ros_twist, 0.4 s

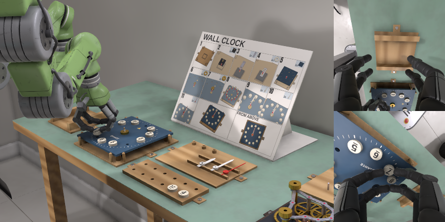R 396 98 43, 15 11 -98, -61 79 0, 17, tips 18 -17 132, 18 16 132, -18 7 128, -18 -6 127. L 426 306 93, 0 0 -100, 100 0 0, 80, tips 18 48 147, 18 -48 147, -18 -48 146, -18 48 146. Base. Camera -297 -1075 588, 59 73 -35, 76 -64 -6

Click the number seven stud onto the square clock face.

right_twist: {linear: {x: -0.001, y: -0.002, z: -0.010}, angular: {x: -0.01, y: -0.02, z: -0.16}}
right_gripper: {position: 0.002}
right_thumb: {thumb_x: 0.000, thumb_y: -0.010, thumb_z: 0.005}
right_index: {index_x: 0.000, index_y: 0.012, index_z: 0.007}
right_middle: {middle_x: 0.000, middle_y: 0.012, middle_z: 0.005}
right_ring: {ring_x: 0.000, ring_y: -0.010, ring_z: 0.007}
left_twist: {linear: {x: 0.000, y: 0.000, z: 0.000}, angular: {x: 0.00, y: 0.00, z: 0.00}}
left_gripper: {position: 0.080}
left_thumb: {thumb_x: 0.000, thumb_y: 0.000, thumb_z: 0.000}
left_index: {index_x: 0.000, index_y: 0.000, index_z: 0.000}
left_middle: {middle_x: 0.000, middle_y: 0.000, middle_z: 0.000}
left_ring: {ring_x: 0.000, ring_y: 0.000, ring_z: 0.000}
cmd_vel: {linear: {x: 0.000, y: 0.000}, angular: {z: 0.000}}
